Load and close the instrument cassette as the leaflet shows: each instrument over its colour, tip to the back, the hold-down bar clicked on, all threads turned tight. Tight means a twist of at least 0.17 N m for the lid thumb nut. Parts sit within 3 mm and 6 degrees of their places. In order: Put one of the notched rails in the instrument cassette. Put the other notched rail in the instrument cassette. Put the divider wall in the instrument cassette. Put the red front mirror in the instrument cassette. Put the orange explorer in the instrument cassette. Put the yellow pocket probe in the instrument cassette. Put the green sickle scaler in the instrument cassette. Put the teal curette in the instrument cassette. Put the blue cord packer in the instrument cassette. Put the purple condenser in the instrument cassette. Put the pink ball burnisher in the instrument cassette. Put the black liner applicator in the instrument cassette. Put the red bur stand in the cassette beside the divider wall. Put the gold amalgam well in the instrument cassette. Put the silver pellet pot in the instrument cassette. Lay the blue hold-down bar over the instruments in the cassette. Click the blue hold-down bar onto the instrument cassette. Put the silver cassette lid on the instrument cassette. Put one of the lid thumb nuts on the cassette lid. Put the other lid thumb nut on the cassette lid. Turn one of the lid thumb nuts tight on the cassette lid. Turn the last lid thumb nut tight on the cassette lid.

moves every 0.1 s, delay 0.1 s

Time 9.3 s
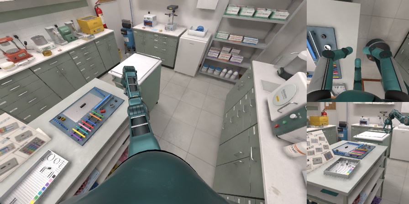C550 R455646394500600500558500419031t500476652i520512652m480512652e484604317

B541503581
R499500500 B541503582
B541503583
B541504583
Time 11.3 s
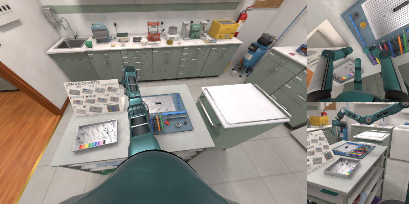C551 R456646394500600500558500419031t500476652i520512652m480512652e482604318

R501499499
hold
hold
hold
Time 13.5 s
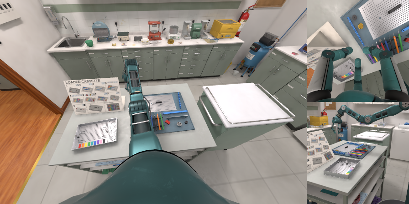C550 R460636396500600500556500417031t500476652i520512652m480512652e484600321

R500521500e500521499
R500521500e500521500
R500521500e500521500
R500519500e500520500
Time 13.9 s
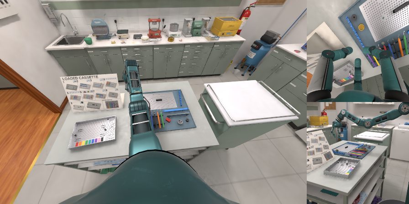C550 R460637396500600500556500417031t500476652i520512652m480512652e484600320

R500519500e500520500
R500520500e500521500
R500521499e500522500
R500521500e500521500
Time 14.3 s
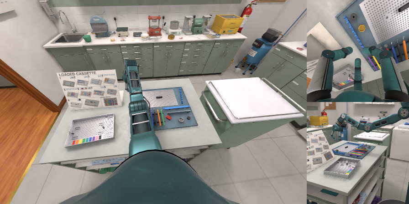C550 R460637396500600500556500417031t500476652i520512652m480512652e484600320

R500520500e500520500
R500519500e500520500
R500520500e500521500
R500521500e500521500
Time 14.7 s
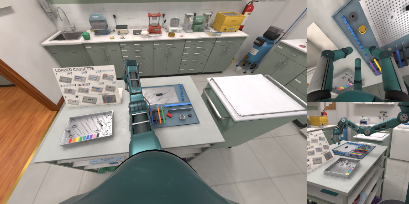C550 R460637396500600500556500417031t500476652i520512652m480512652e484602320

R500521500e500521500
R501520500e500521500
R501518500e500520501
R500513500e500516501
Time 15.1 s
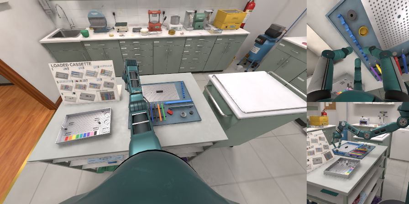C550 R460637396500600500556500417031t500476652i520512652m480512652e484600320

R500507500e499509501
hold
hold
hold
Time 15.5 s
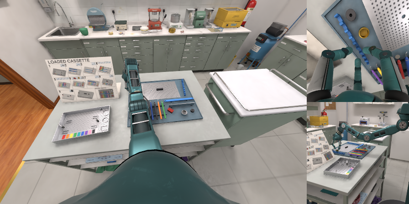C551 R460635396500600500556500417031t500476652i520512652m480512652e484600321

hold
hold
R498510499
R496519498
R497520499
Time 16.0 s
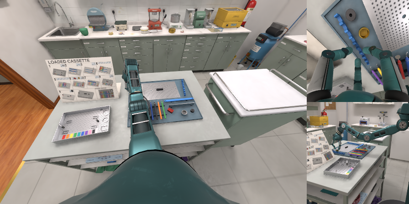C550 R460637396500600500556500417031t500476652i520512652m480512652e484600320

R499516500
R502513499
R504509500
R503505501
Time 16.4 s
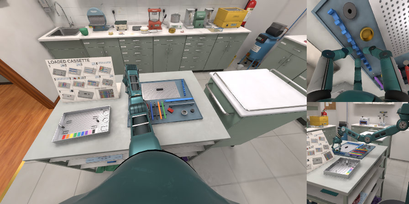C550 R460645395500600500556500417031t500476652i520512652m480512652e484604319

R501502500
hold
hold
Ri494497501
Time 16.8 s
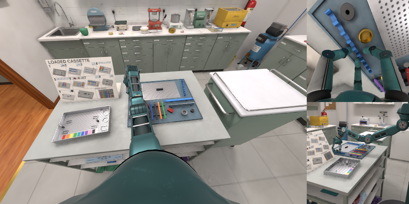C550 R460645396500600500556500417031t500476652i520512652m480512652e484604319

hold
Ri494496500
Ri492495498
Ri491495497
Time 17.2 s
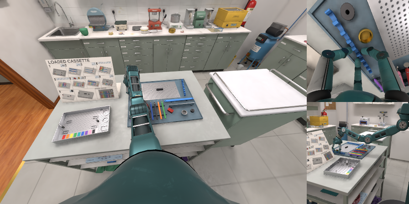C550 R460645396500600500556500417027t500476652i515509653m480512652e484604319

Ri491495497
Ri491495497
Ri491495497
Ri491495496
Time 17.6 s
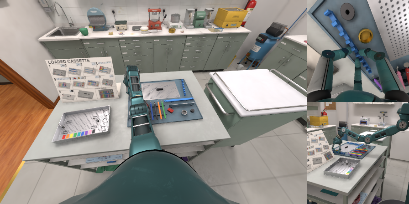C550 R460646396500600500556500417023t500476652i510506652m479512653e484604319

Ri491495496
Rt500501500
hold
R500498500
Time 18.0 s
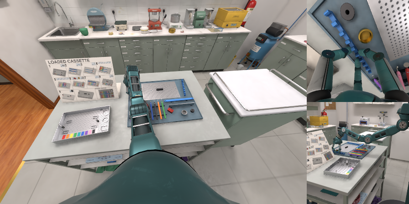C550 R460645396500600500556500417023t500475652i509505653m479512653e484604319

R500486500
R500473499
R499469494500498500500
R497474485500496500500
